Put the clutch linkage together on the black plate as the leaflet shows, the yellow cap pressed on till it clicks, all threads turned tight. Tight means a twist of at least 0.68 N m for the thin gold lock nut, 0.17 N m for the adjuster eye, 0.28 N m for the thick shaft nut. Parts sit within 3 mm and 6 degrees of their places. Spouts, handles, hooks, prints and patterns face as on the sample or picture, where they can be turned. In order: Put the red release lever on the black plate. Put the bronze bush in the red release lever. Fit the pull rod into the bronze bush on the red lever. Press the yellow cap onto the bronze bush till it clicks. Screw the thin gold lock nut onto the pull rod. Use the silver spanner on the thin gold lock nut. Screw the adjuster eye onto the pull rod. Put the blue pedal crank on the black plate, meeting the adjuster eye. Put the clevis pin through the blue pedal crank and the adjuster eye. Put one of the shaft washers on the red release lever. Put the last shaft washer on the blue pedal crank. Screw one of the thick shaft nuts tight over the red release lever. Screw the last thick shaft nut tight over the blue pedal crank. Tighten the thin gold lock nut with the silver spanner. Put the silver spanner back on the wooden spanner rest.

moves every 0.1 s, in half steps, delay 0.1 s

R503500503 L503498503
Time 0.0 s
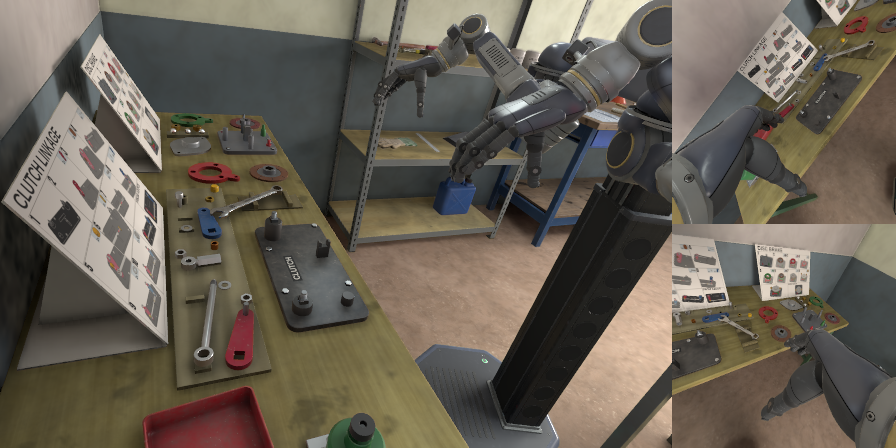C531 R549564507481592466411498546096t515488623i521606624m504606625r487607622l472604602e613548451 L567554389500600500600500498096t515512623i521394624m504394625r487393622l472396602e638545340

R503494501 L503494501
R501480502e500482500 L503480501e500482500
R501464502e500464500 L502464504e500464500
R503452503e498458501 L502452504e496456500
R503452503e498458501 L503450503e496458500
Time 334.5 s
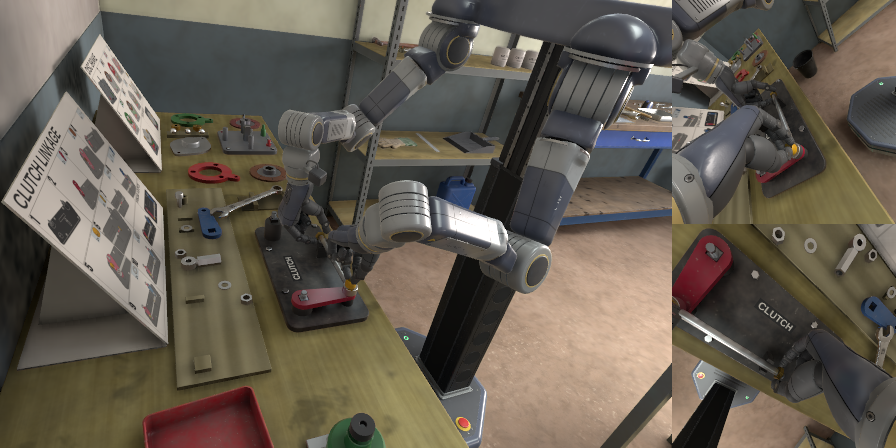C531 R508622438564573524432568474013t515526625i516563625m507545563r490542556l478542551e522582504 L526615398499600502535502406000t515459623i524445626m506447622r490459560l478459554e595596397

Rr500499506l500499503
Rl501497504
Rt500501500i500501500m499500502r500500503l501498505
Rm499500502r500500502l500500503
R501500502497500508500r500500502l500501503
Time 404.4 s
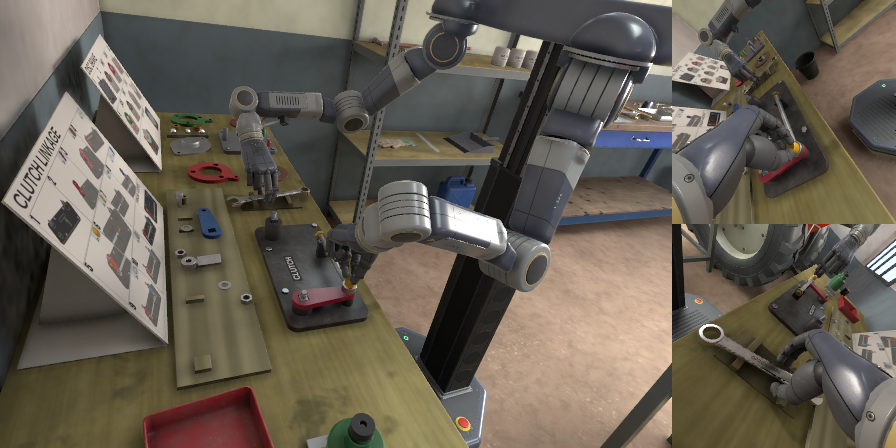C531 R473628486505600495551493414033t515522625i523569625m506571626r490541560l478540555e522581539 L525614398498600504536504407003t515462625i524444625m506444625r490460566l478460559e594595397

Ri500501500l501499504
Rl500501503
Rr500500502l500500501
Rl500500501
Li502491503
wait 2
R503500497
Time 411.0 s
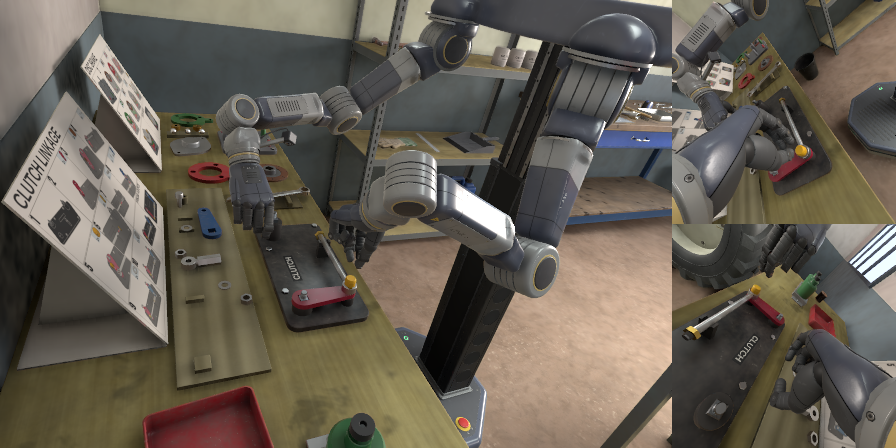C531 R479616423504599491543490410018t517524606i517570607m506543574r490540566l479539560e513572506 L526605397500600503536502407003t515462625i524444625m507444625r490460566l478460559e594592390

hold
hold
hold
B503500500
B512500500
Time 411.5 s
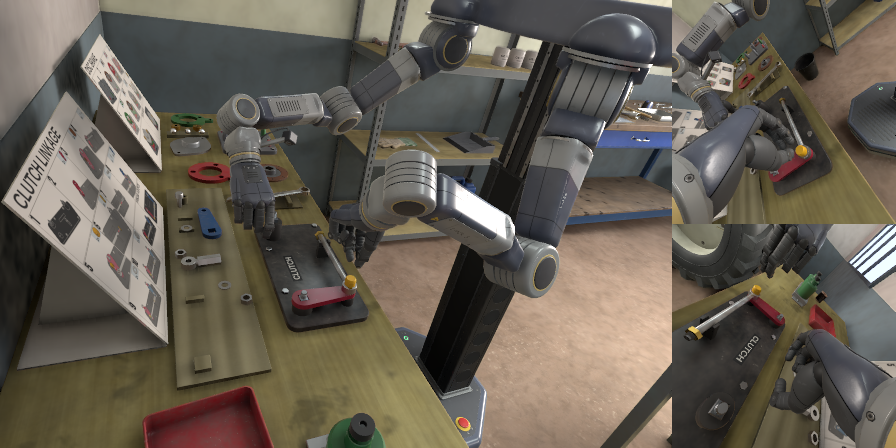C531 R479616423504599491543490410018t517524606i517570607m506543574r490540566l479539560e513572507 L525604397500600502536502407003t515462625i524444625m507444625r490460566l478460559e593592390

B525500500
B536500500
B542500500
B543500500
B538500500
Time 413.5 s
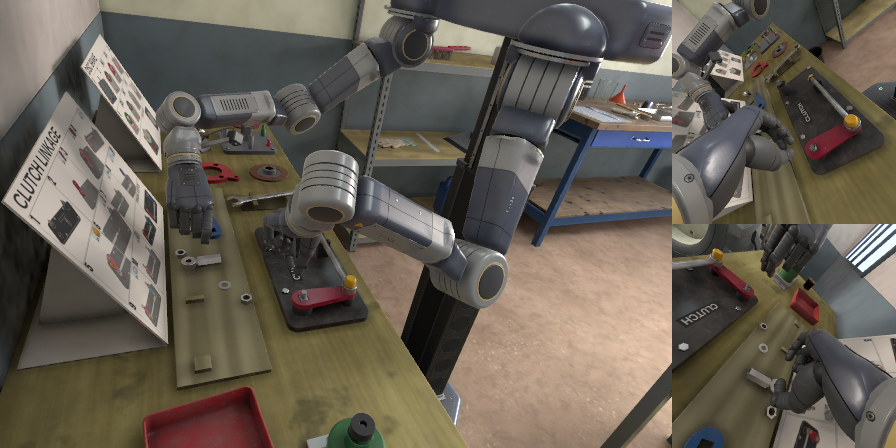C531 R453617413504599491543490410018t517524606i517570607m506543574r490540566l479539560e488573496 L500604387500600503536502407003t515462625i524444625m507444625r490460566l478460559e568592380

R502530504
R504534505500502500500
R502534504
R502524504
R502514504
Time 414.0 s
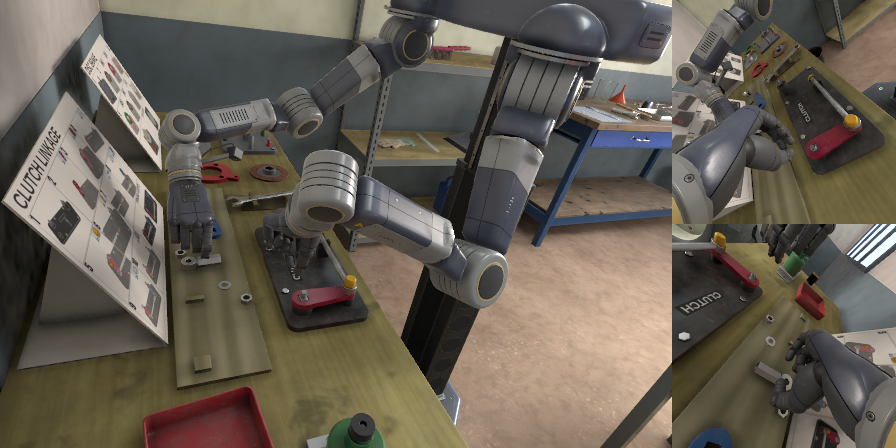C531 R453626413504599491542490410018t517524606i517570607m506543574r490540566l479539560e489574495 L500604387500600502536502407003t515462625i524444625m507444625r490460566l478460559e568592380

R501506502
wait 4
R502498504
hold
R502498504
hold
hold
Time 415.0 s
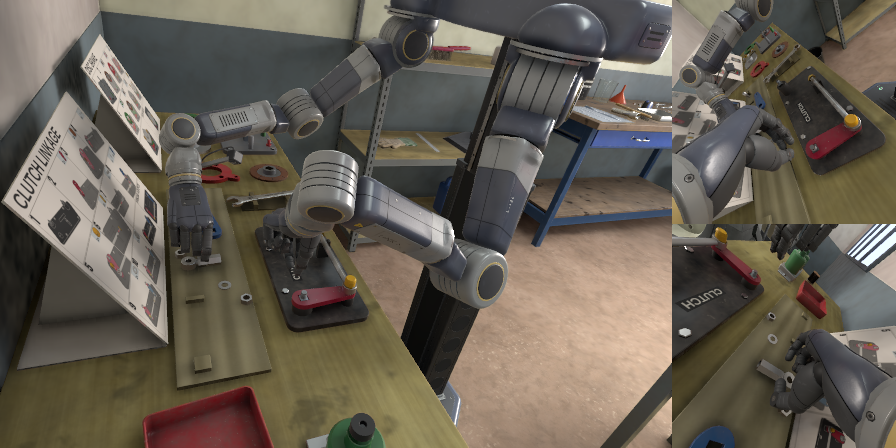C531 R453626414504599491542490410018t517524606i517570607m506543574r490540566l479539560e489575495 L500604387500600503536502407003t515462625i524444625m507444625r490460566l478460559e568592380

R503504501
R502512499
R500518500
R500520500500498500500
R500522500
R501518502
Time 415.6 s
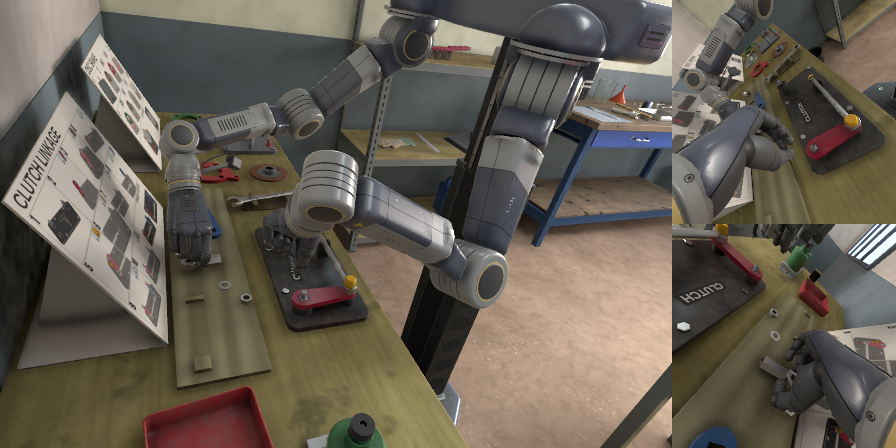C531 R452631413504599491543490410018t517524606i517570607m506543574r490540566l479539560e490574493 L500604387500600503536502407003t515462625i524444625m507444625r490460566l478460559e568592380

R503512501
R503508501
hold
hold
hold
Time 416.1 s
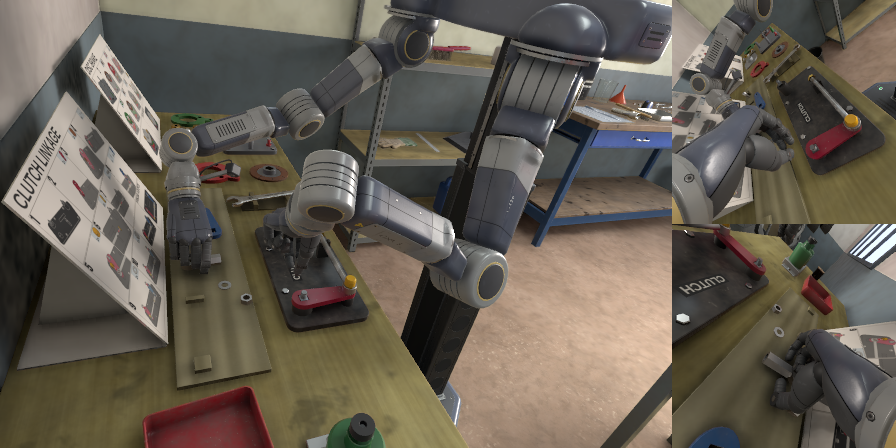C531 R452633413504600491543490410018t517524606i517570607m506543574r490540566l479539560e490574492 L500604387500600502536502407003t515462625i524444625m507444625r490460566l478460559e568592380

Rt500505500i500495500
hold
hold
R503498503t500502501i500495500
Ri500495500
Rt500502500
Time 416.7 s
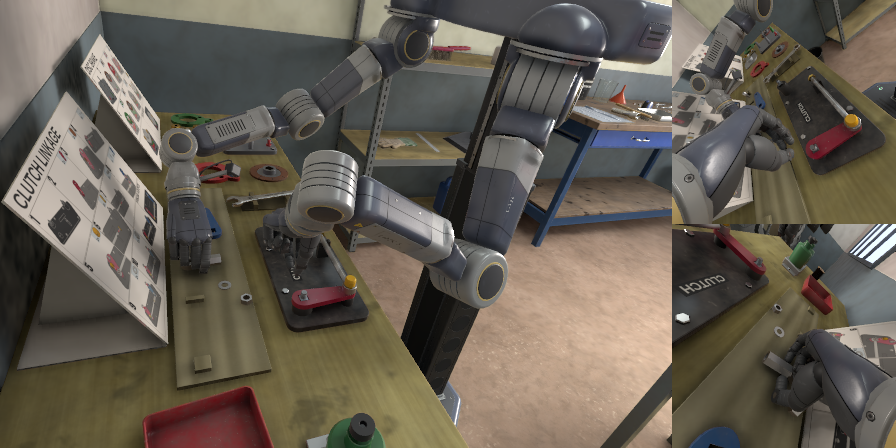C531 R452634413504600491543490410010t517529606i518564608m506543574r490540566l479539560e490574492 L500604387500600503536502407003t515462625i524444625m507444625r490460566l478460559e568592380

Rt500499500i500499500
Rt500501499i500498499m500500499r500500499l500500499
Rt501503498i501496497m500500497r500500497l500500497
Rt501505498i501494497l501500497
Rm500500497r500500497
Rt500505499i501493498m500500497r500500497l501501497
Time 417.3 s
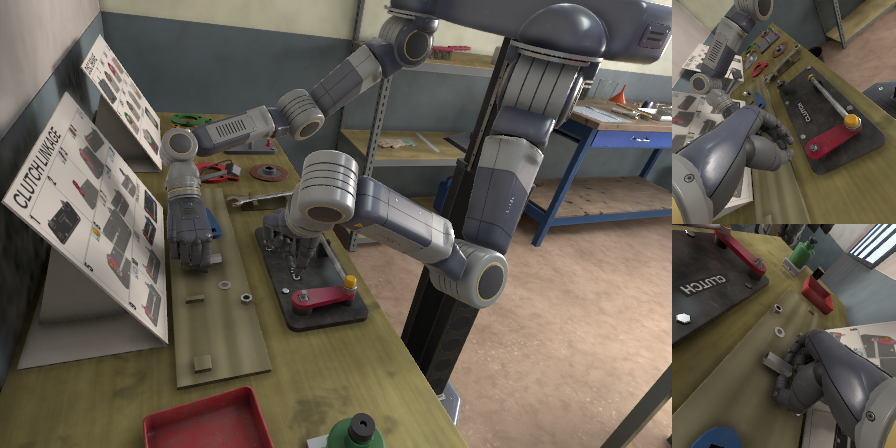C531 R452634413504600491543490410008t518530606i518562607m506543571r490540563l479539557e490574492 L500604387500600503536502407003t515462625i524444625m507444625r490460566l478460559e568592380

Rm500500497
Rm500500497r500500497
Rt500505498m500500497r500500497l500500498
hold
Rm500500497r500501497l500500498
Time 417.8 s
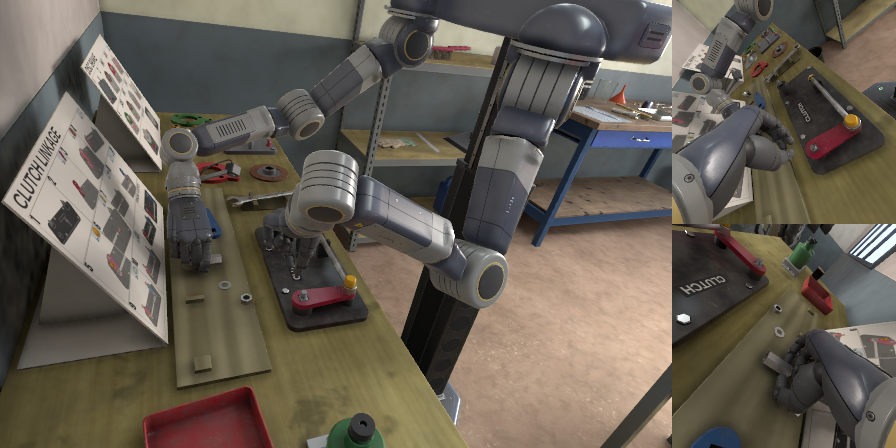C531 R452633413504599491543490410007t518530606i518562608m506543567r491540560l479540554e490574492 L500604387500600503536502407003t515462625i524444625m507444625r490460566l478460559e568592380

hold
R501496502
R501492502m500501498r499501499l500501499
R503488501
R503482501500502500500
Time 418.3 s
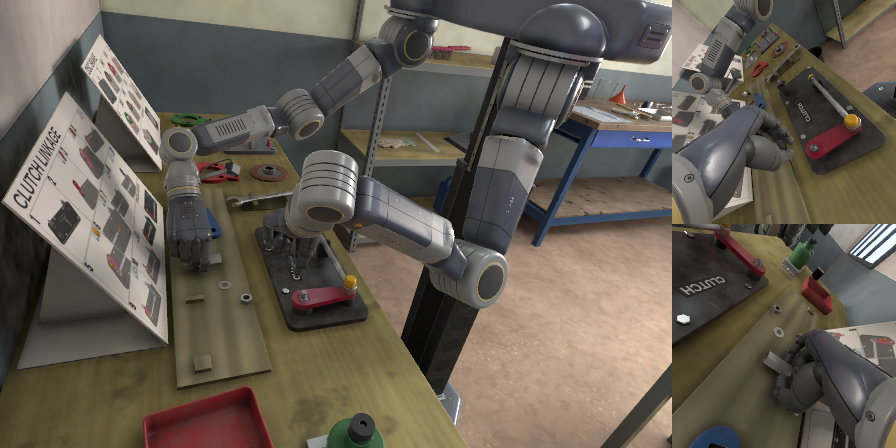C531 R452633413504599491543490410008t518531606i518562608m506544563r490542557l479541552e490574493 L500604387500600503536502407003t515462625i524444625m507444625r490460566l478460559e568592380

R504474505501508502500m500501499r500501499l500501499
R505466507501516502500
R505462507500524500500
R505458507498530501500
R506456508498534501500e514522540
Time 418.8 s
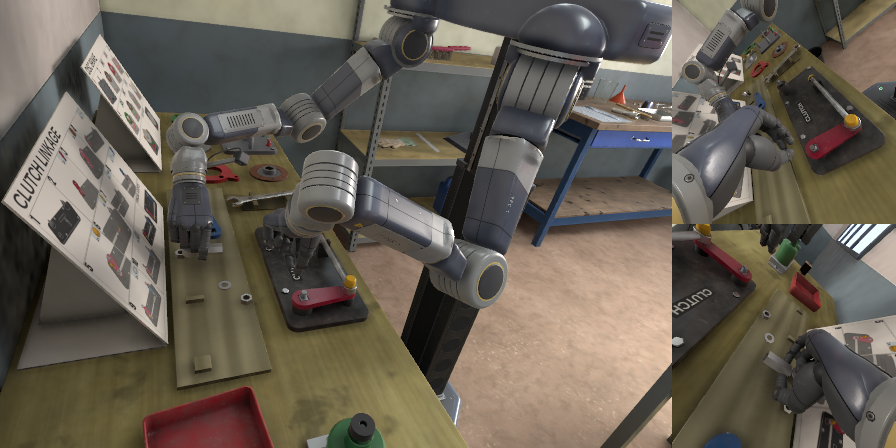C531 R453624414502600491527490404008t518531606i518562608m506545562r490542556l478542551e493579500 L500604387500600503536502407003t515462625i524444625m507444625r490460566l478460559e568592380

R506456508498536501500
R506456508500536500500
R507456508500536500500
R507456508499536503500
R506456508499536503500
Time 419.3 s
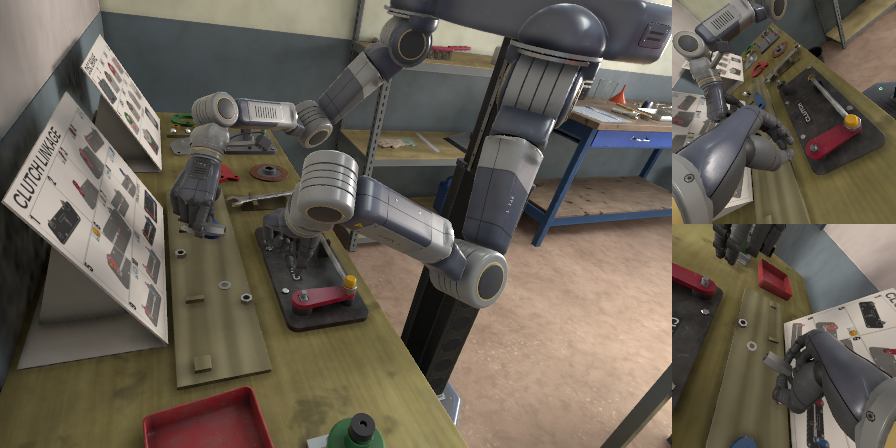C531 R454612416497599490493490401008t518531606i518562608m506545562r490542556l478542551e497585508 L500604387500600503536502407003t515462625i524444625m507444625r490460566l478460559e568592380

R506454508498536501500
R506456510500536500500
R509460511500536500500
R510466513498536501500
R513474521498536501500
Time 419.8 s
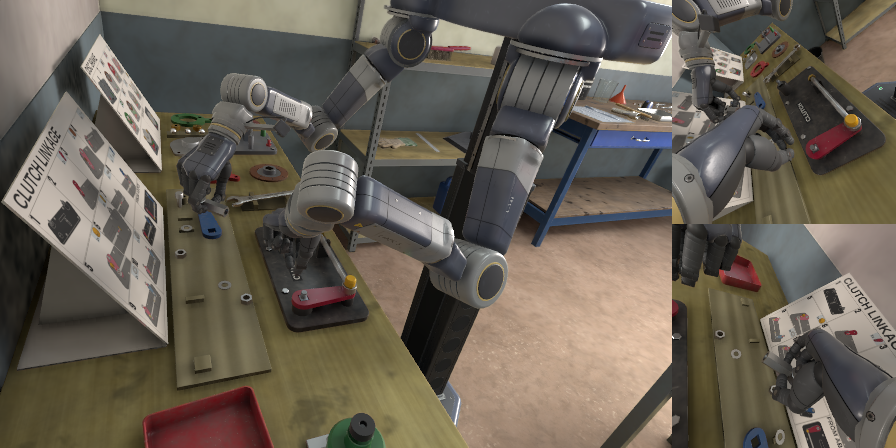C531 R455602419493599490460488409008t518531606i518562608m506545562r490542556l478542551e501588509 L500604387500600503536502407003t515462625i524444625m507444625r490460566l478460559e568592380

R517484530498536501500
R519492535496536502500
R520498539496536502500
R522502538496534502500e539522512
R521504537496534502500
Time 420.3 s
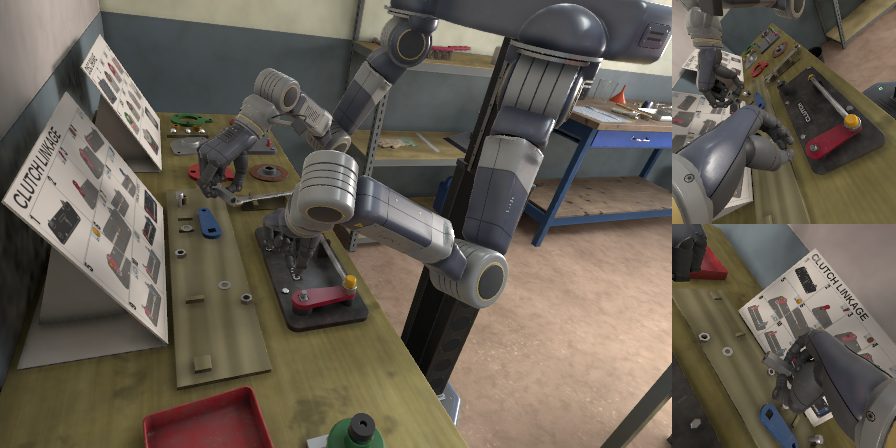C531 R459600427489599490434485426008t518531606i518562608m506545562r490542556l478542551e509593511 L500604387500600503536502407003t515462625i524444625m507444625r490460566l478460559e568592380

R518506534496532502500
R517508530498528501500
R513508521498520501500
R507506512498512501500
R505502507500506500500
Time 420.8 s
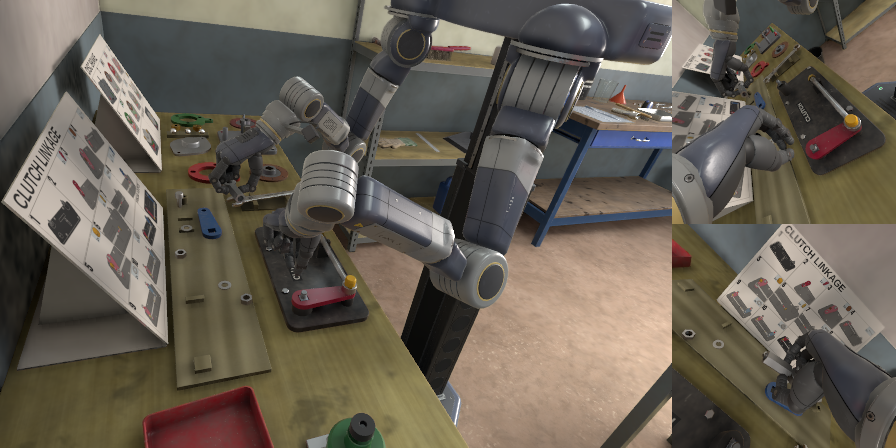C531 R463602434485598490418482446008t518531606i518562608m506545562r490542556l478542551e521599513 L500604387500600503536502407003t515462625i524444625m507444625r490460566l478460559e568592380

hold
hold
hold
B496500500
Rt499504498i501492495r500501500 B484500500
B468500500
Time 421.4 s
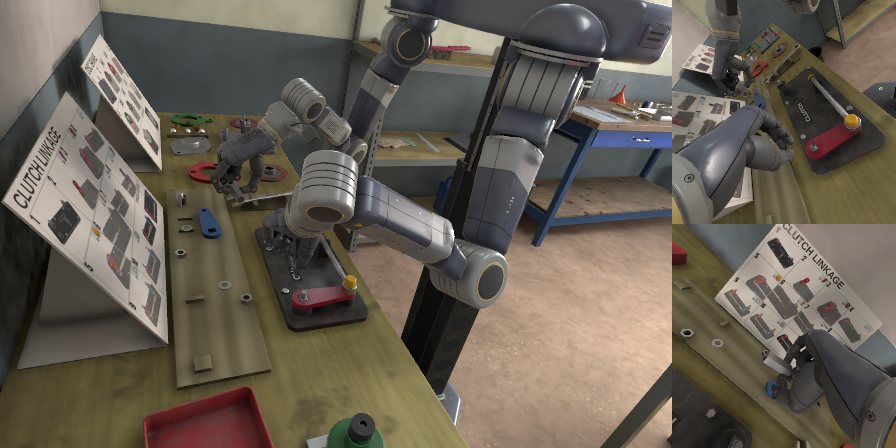C531 R463603435486599491417483447008t518531606i518562608m506545562r490542556l478542551e522599513 L500605387500600503536502407003t515462625i524444625m507444625r490460566l478460559e568592380

R511492506 B455500500
B450500500
B454500500
B465500500
B482500500
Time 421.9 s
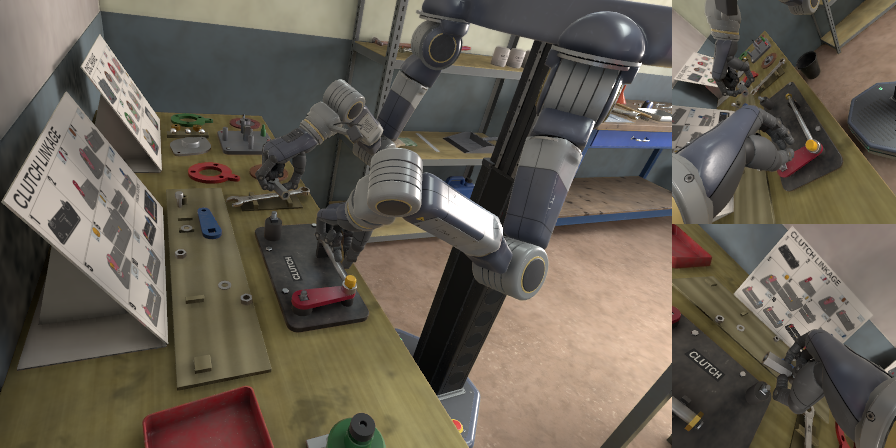C531 R488601445485598490417482447008t517531606i518562608m506545562r490543556l478542551e546599523 L525603397499600502536503407003t515462625i524444625m507444625r490460566l478460559e592592389

hold
hold
hold
hold
hold
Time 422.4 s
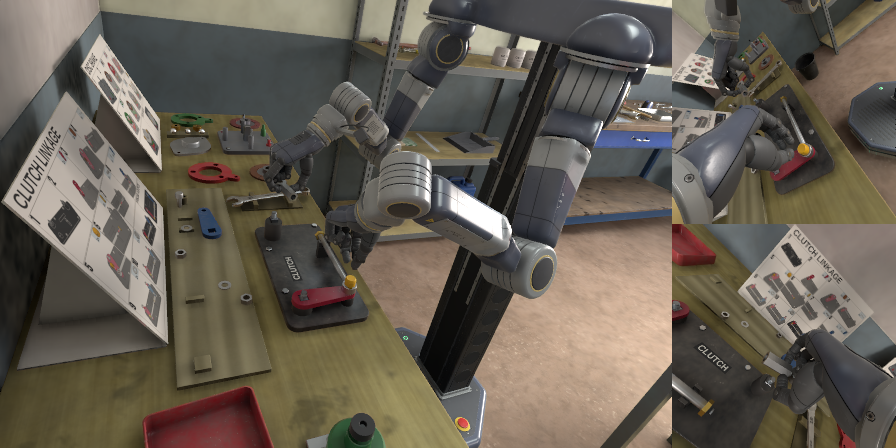C531 R487603444486599491417483447008t517531606i518562608m506545562r490543556l478542551e547599523 L524605397500600503536502407003t515462625i524444625m507444625r490460566l478460559e593592390

hold
hold
hold
hold
hold
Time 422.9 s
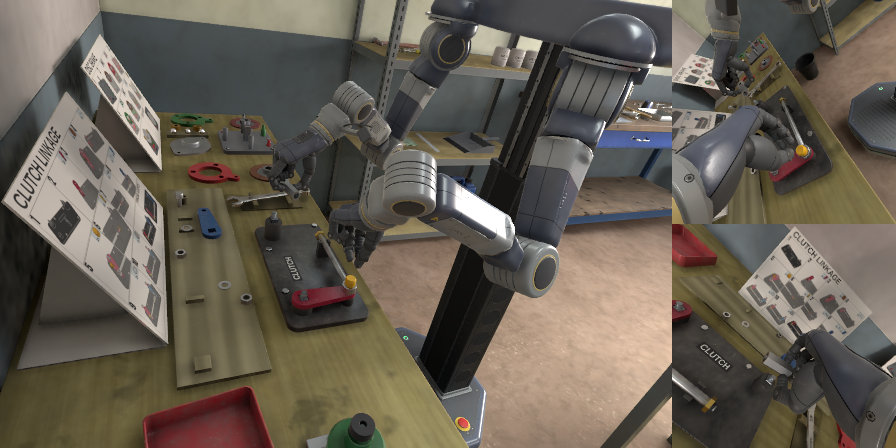C531 R488602445486599491417483447008t517531606i518562608m506545562r490543556l478542551e547599523 L525604397500600503536502407003t515462625i524444625m507444625r490460566l478460559e593592390

L503504503
L504510505e509500496
L504518505e514502497
L503522503e513504501
L502520504e510504503
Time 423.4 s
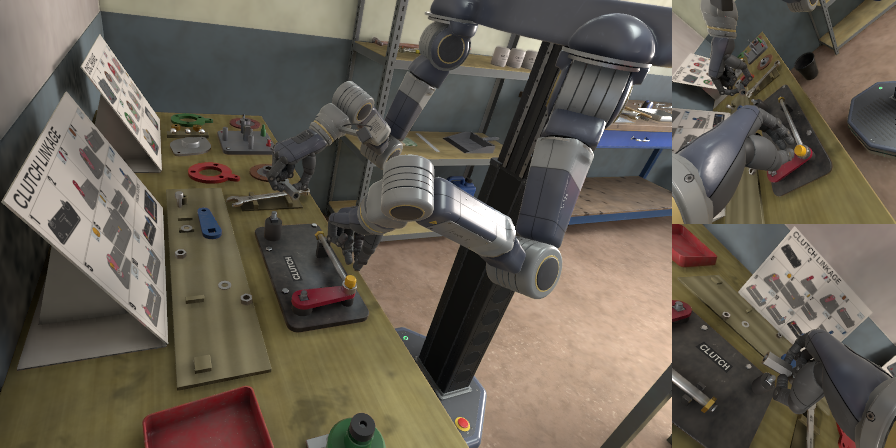C531 R488602445485598491417483447008t517531606i518562608m506545562r490543556l478542551e547599523 L525608398500600502536502407003t515462625i524444625m507444625r490460566l478460559e595593390

L502514504
L503508503499500503500
hold
hold
hold
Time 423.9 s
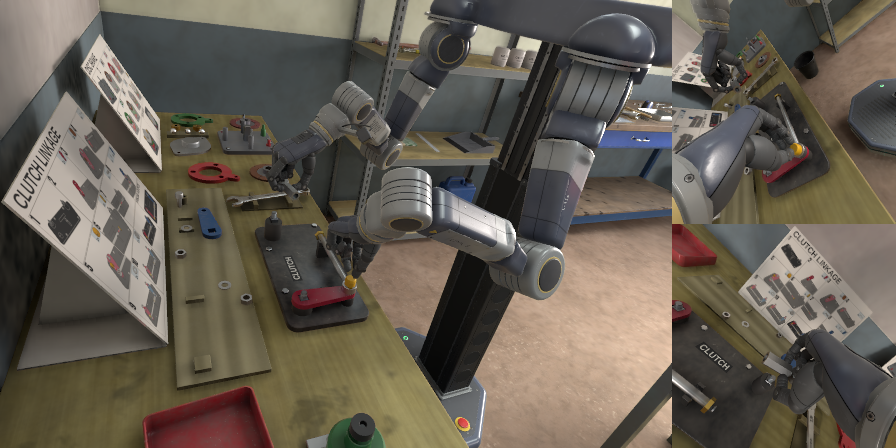C531 R488602445485598491417483447008t517531606i518562608m506545562r490543556l478542551e547599523 L525610398499600502536502407003t515462625i524444625m507444625r490460566l478460559e597593391

L501504502
L501510502
L502516504
L502518504
L501518502
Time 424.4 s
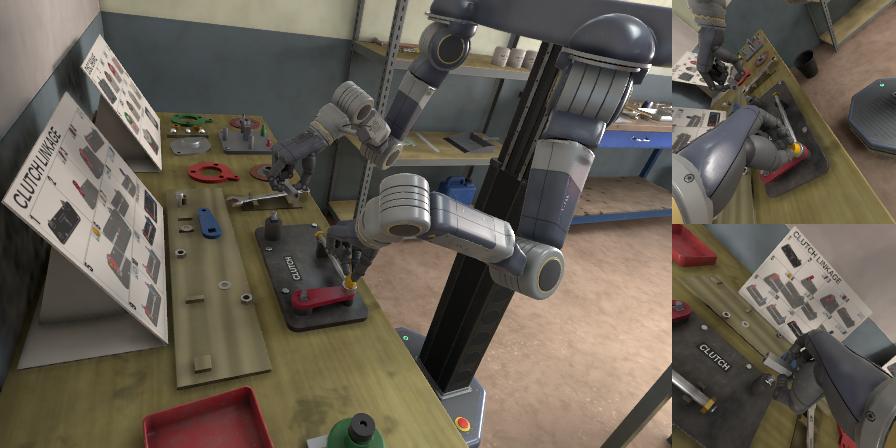C531 R488602445485599491417483447008t517531606i518562608m506545562r490543556l478542551e547599523 L525614398499600502536503407003t515462625i524444625m507444625r490460566l478460559e597594392

L502514499
L502516499
L501518497
Lm500497502
Lt500499499m500497503
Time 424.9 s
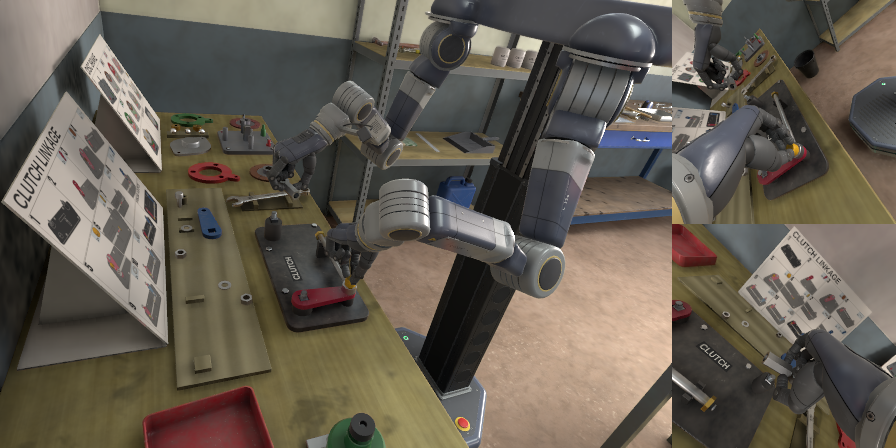C531 R489602445485598491417483447008t517531606i518562608m506545562r490543556l478542551e547599523 L525615398498600502535503407003t515462625i524444625m506446623r490460566l478460559e598594392

Lm500496503
Lm500496504
hold
R505502502501502497500 Li499500501m500495505
R511506506503504492500
R521512513507506484500 Lm500494506
R530516520509510479500
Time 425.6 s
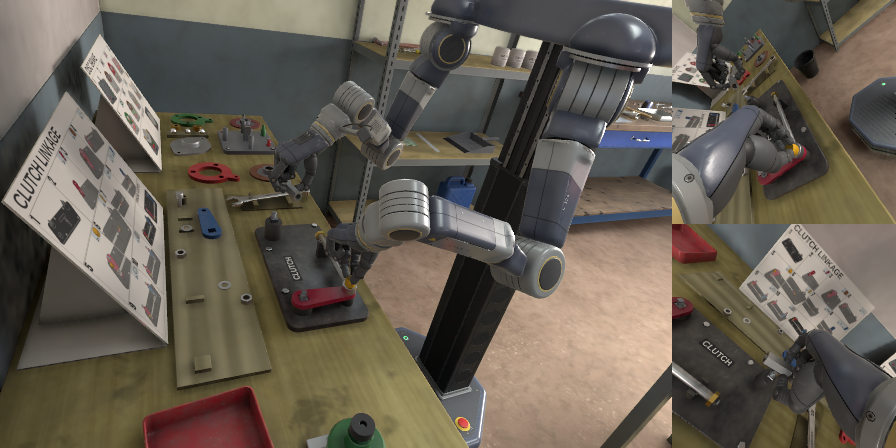C531 R491604447491599493415489449008t517531606i518562608m506545562r490543556l478542551e547599523 L525615399498600502535503407003t515463624i523444626m506446623r490460566l478460559e598594392

R538520523512512476500 Lt500498500m500493506
R541524526515514472500 Lm500492506
R538528525514514471500 L502518495i501500499m500491506
R532534521515512472500 Lm500490506
R526540515514510475500
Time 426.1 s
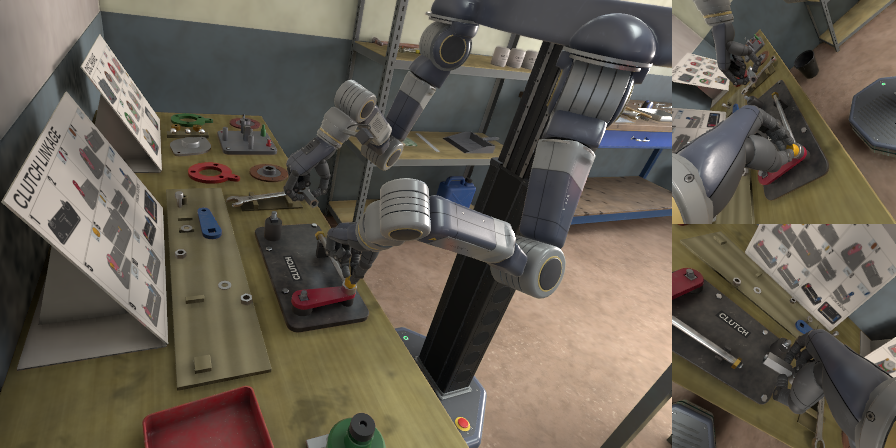C531 R502612455516599505410517460008t517531606i518562608m506545562r490543556l478542551e547599521 L525614399497600502535503406002t515463624i524445625m506447624r490460566l478460559e598594392

R518540508512508478500 Lm500490506
R512540502510506483500 Lm501489506
R505538496505502487500 Lt500498500
R501534493504500490500 Lm501488507
R501528493503500492500t501504498i501493496
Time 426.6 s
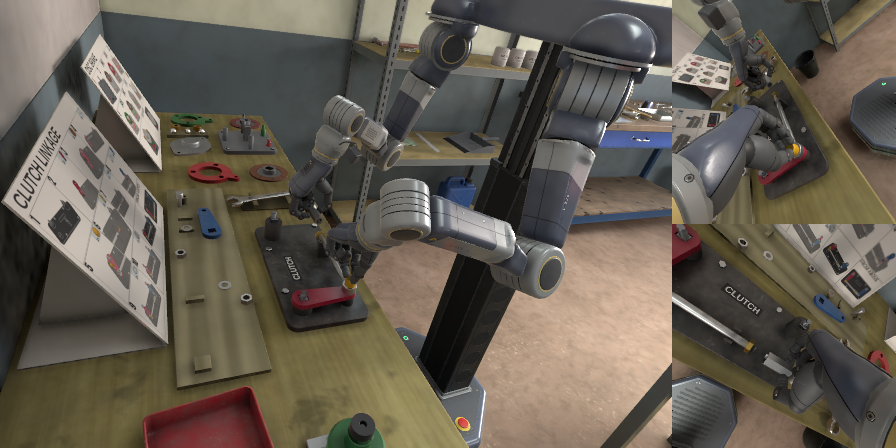C531 R506622456531594511412533466008t517531606i518562608m506545562r490543556l478542551e547599520 L525614398497600502535503407002t515462625i524445625m506446624r490460566l478460559e598594392

R500520494502500495500 Lm501488506
R498512496 Lm501487506
R499504498501500497500 Lt500499499
Lm500487507
R500498500500500500500 Lm500487507
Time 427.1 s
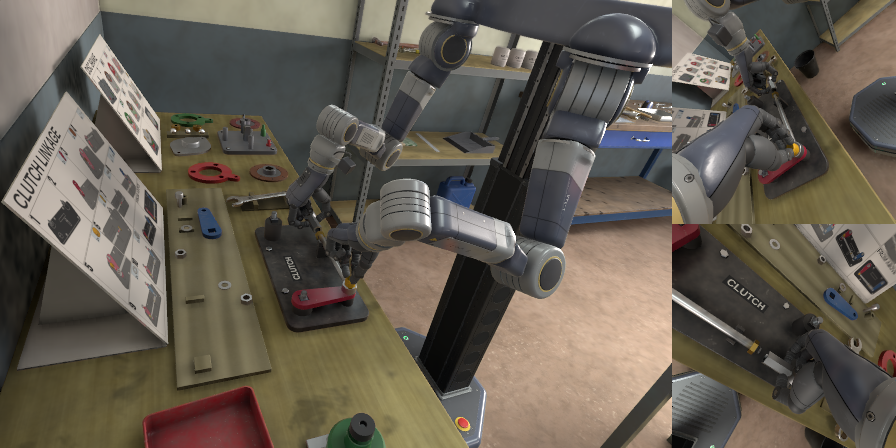C531 R506626455535593513414537467008t518531606i518562608m506545562r490543556l478542551e546598520 L525614398497600502535503407002t515461624i524445625m506445624r490460566l478460559e598594392

hold
Lt500501500m501486507
hold
R499500498
R498500496 Lm501485507
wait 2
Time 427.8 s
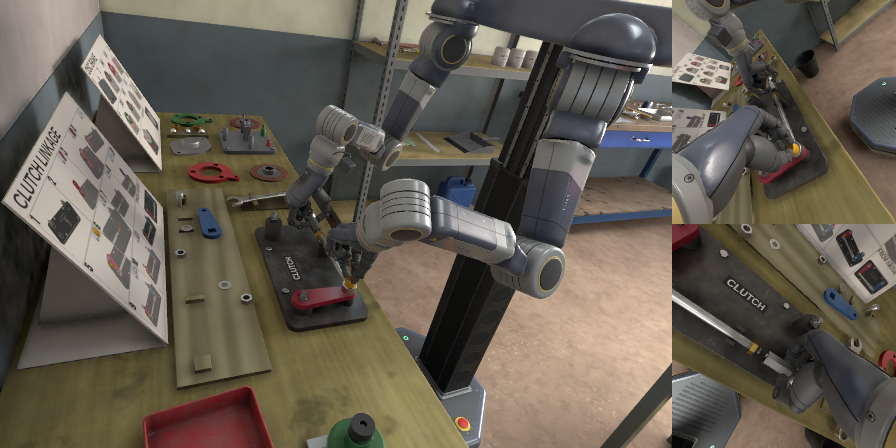C531 R506626454535593513413537466008t518531606i518562608m506545562r490543556l478542551e546598520 L525614398497600502535503407002t515462624i524445625m506445625r490460566l478460559e598594392

Lm501484508
hold
R501500497499500503500
R501498493
R503498490499502503500 Lm500483507
R504498488498502505500
R504500488
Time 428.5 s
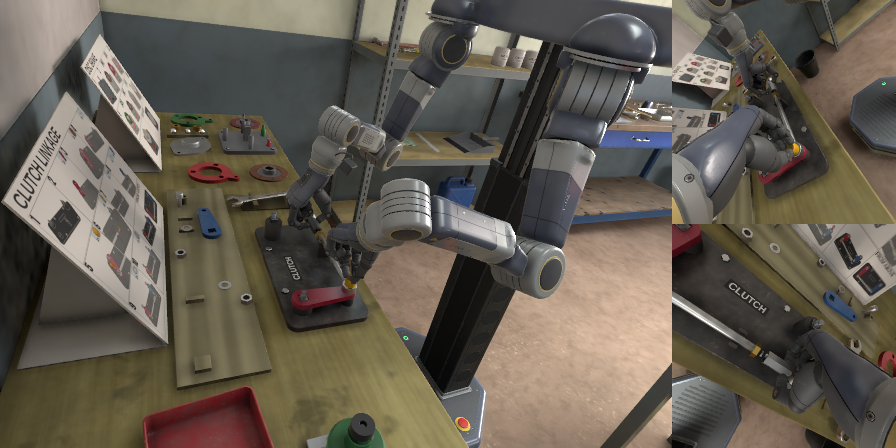C531 R506626453533594512412535467008t518531606i518562608m506545562r490543556l478542551e546598519 L525614398497600502536503407002t515462624i524445625m506445625r490460566l478460559e598594392

R503500490
R503500490
R503498490 Lm501483507
R503498492
hold
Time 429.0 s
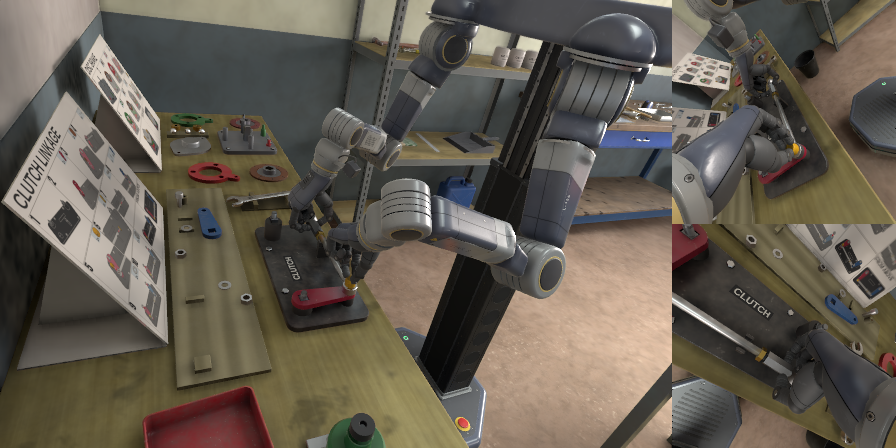C531 R507626450532594512412534467008t517531606i518562608m506545562r490543556l478542551e545598518 L525614398497600502536503407002t515462624i524445625m506445625r490460566l478460559e598594392

R502500495 Lm501482508
hold
hold
R501498497
hold
Lm501481508
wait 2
R501500497504500488500
R501500497509500475500 Lm501480508
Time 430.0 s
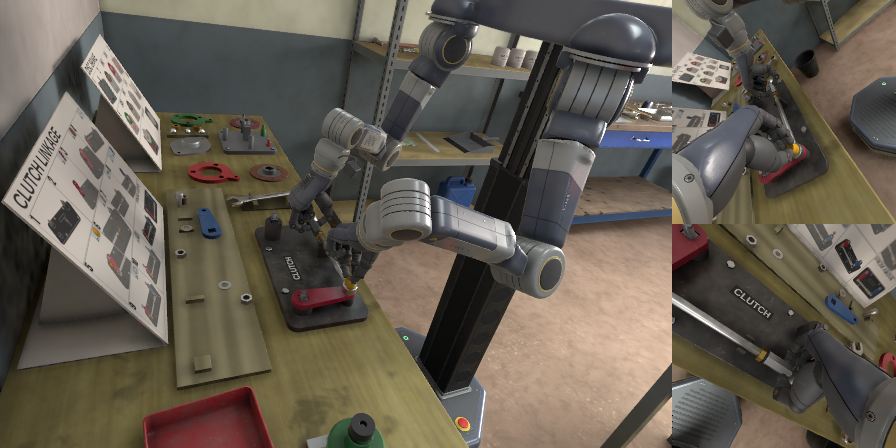C531 R507626450532594511412534467008t517531606i518562608m506545562r490543556l478542551e545598518 L525614398497600502536503407002t515462624i524445625m506445625r490460566l478460559e598594392

R498500496512500471500 L500520500500500496500
R498500496512500471500
R501500497509500470500
R501498497508498473500e465478482
R501498497506498482500
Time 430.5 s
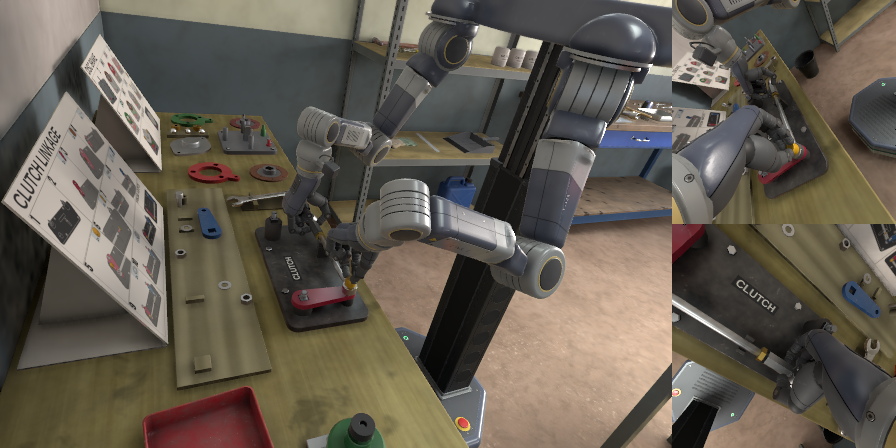C531 R508626451556580520425560472008t517531606i518562608m506545562r490543556l478542551e534592512 L525614398498600503536503407002t515462624i524445625m506445625r490460566l478460559e598594392

Lm501479508
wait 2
R501500497t501502499i501496498
Rt500499500i500499500
Rt500498500i500501500 Lm501478508
Rt500497500i500502500
Rt500496500i500504499
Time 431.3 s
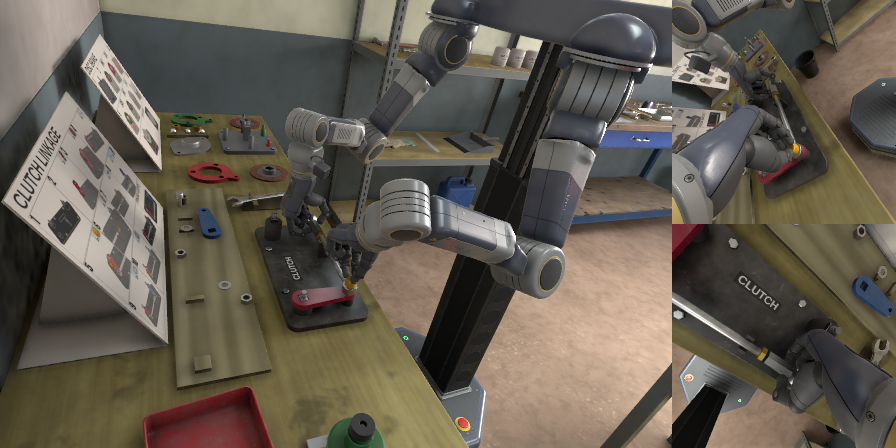C531 R508625450560577522428564473011t517529606i518564608m506545562r490543556l478542551e533591511 L525614398498600503536503407003t515462624i524445625m506445625r490460566l478460559e598594392

Rt499494500i499506499m500499503r500499502l500499501
Rt500496500m500499506r500500504l501497503
Rr500499504l501498505
Rm500500506r500497504l500499503
Ri500499500m500500506r500497504l500500502
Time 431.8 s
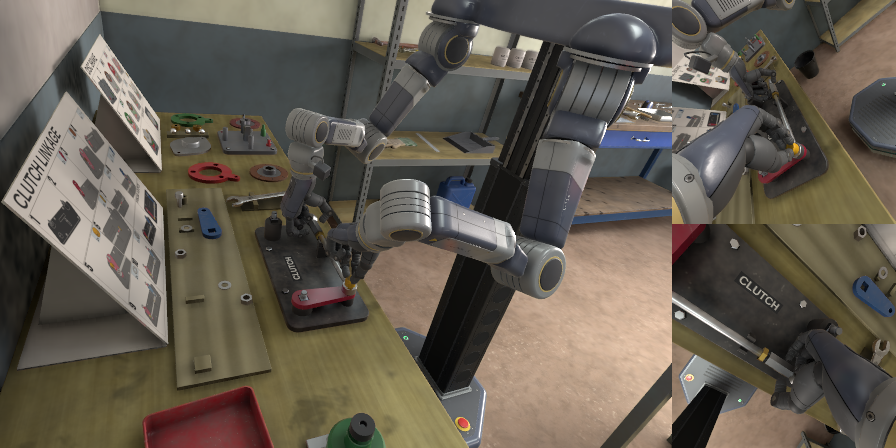C531 R508625450560577522428564473018t517524606i517570608m506544569r490542560l479539555e533591511 L525614398498600503536503407003t515462624i524444625m506444625r490460566l478460559e598594392

Ri500499500r500499504l500500502
Rm500500503r500501504
Rr500500502
R497498499m500500501r500500502l500500502
R495494498 Lm500478507
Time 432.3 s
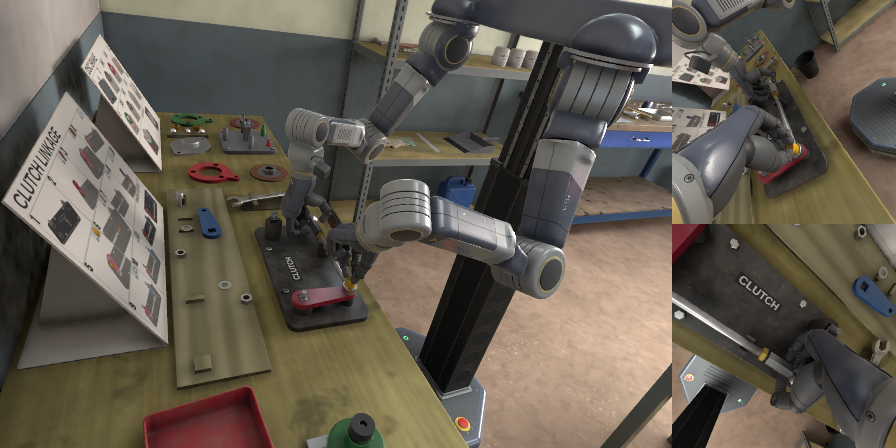C531 R508625450560577522428564473018t517524606i517569608m506544574r490540565l478539557e533591511 L525614398498600503536503407003t515462624i524444625m506444625r490460566l478460559e598594392

R492488497499500503500
R490484497498500505500l501500501
R490480497496500512500
R495480498493500520500
R498482501490500523500 Li499501500m501479508
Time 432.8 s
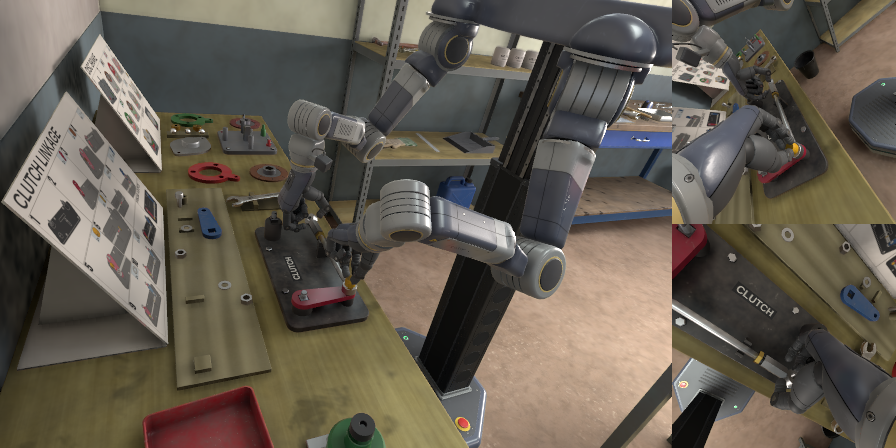C531 R505621449553583519423556471018t517524606i517569608m506544574r490540566l479539559e533591512 L525614398498600503536503407003t515462624i524444625m506444625r490460566l478460559e598594392

R501484502490500528500 Lm501480508
R503484503489500531500
R505484502489500531500
R503486503488500529500 Lm501480508
R503488501491500525500
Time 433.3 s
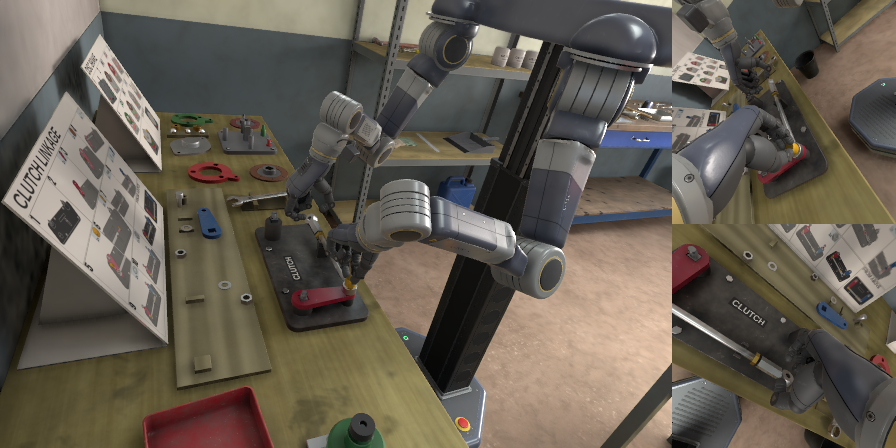C531 R505617449528596509411529466018t517524606i517569608m506544574r490540566l479539559e541596517 L525614398498600503536503407003t515462624i524444626m506444625r490460566l478460559e598594392

R503490501493500520500 Lm501481508
R502494499495500513500
R502498499497500508500
Li500502500m501481508
hold
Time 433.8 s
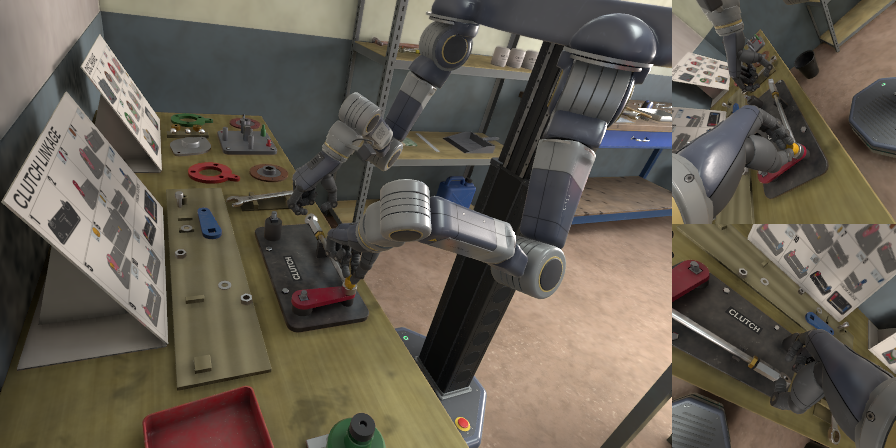C531 R505615449516599505408517465018t517524606i517569608m506544574r490540566l479539559e546598520 L525614398498600503536503407003t515462624i524444626m506444625r490460566l478460559e598594392

hold
Lm501481508
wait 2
R499502503
hold
R500500500 Li500501499
hold
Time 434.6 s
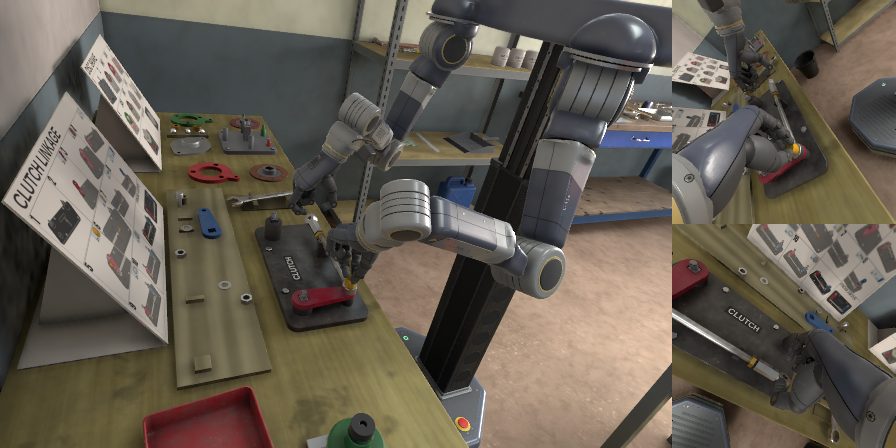C531 R505615449516599505408517465018t517524606i517569608m506544574r490540566l479539559e547598520 L525614398498600503536503407003t515462624i524445625m506444625r490460566l478460559e598594392

hold
Rt500498504i499504506
Rt501489514i498515515
Rt502476517i498528516
Rt501468512i499530509
Rt500474504
Rt497486500i501509499 Li499500500
